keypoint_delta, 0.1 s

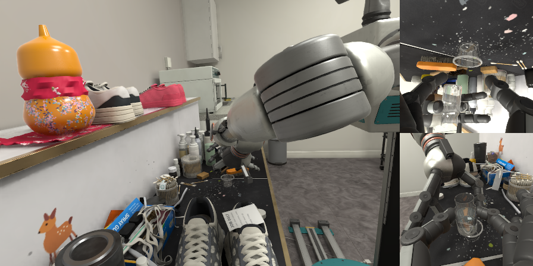R 93 269 780, -29 17 -94, -96 0 30, 24, tips 0 -22 144, 23 78 145, 0 19 146, -23 77 145. L 80 307 731, -18 69 70, -97 0 -25, 55, tips 0 37 145, 23 -103 129, 0 -36 147, -23 -102 130. Camera 373, -2 22 98, 100 8 0

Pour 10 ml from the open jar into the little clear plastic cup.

R500500500486500504514500496t500530485i500500500m500455471 L500501500496500499504500501t500500500i500500499m500500500r500499499
